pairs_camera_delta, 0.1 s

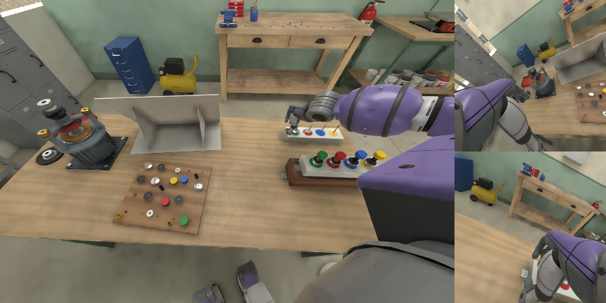R 255 -105 657, -16 56 81, 18 -79 59, 26, tips 16 19 107, 17 75 108, 6 44 74, -10 40 66. L -456 76 115, 0 60 80, 41 73 -55, 96, tips 15 12 123, 21 -106 124, 4 -106 125, -12 -107 122. Base. Head -24 53. Camera 567, 0 -60 -80

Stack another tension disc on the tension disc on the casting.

R: position x=-51 y=+17 z=-9 rotation rx=-0.3 ry=-3.6 rz=-4.8 grip=-1 thumb thumb_x=+0 thumb_y=+0 thumb_z=+0 middle middle_x=+0 middle_y=+0 middle_z=-1 ring ring_x=+0 ring_y=+0 ring_z=+0 | L: position x=+0 y=+0 z=+0 | base forward=+0 left=+0 turn_left=+0.0 | head pan=-0.1 tilt=+0.0
